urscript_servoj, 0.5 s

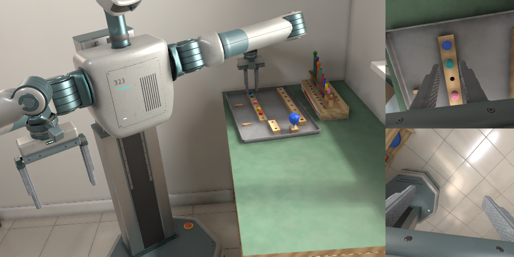R joints 101 68 -77 131 -71 105 -114, 413 -343 288, 0 0 -100, 0 -100 0, 128. L joints 108 72 92 107 90 70 -27, -145 699 62, 0 0 -100, 47 88 0, 36. Torso joints 671. Base. Camera 1252 -414 833, -78 42 -48, 52 84 -12
servoj([1.7689, 1.1945, -1.3383, 2.2939, -1.2316, 1.8297, -1.9885]) # right
rq_move(0) # right
servoj([1.8817, 1.2520, 1.6115, 1.8624, 1.5753, 1.2213, -0.4631]) # left
rq_move(183) # left
set_torso([0.671])
set_base([0.000, 0.000, 0.0000])

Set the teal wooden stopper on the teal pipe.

servoj([1.7693, 1.1944, -1.3382, 2.2947, -1.2314, 1.8297, -1.9875]) # right
servoj([1.8896, 1.2637, 1.6450, 1.8512, 1.5846, 1.1797, -0.4638]) # left
set_base([0.000, 0.000, -0.0003])
